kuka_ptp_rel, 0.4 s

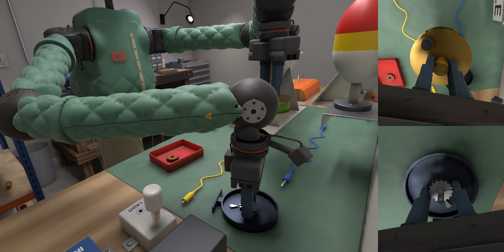R joints 69 29 -68 71 69 -93 14, 963 -198 868, 0 1 -100, 40 -92 0, 36. L joints 88 19 -81 77 86 -98 130, 902 -18 1060, 0 0 -100, 95 -32 0, 23. Torso joints 675. Base. Camera 1154 -508 1174, -71 62 -34, 67 73 -8

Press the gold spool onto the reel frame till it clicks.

R: GRIP(58.2)
L: GRIP(0.0)
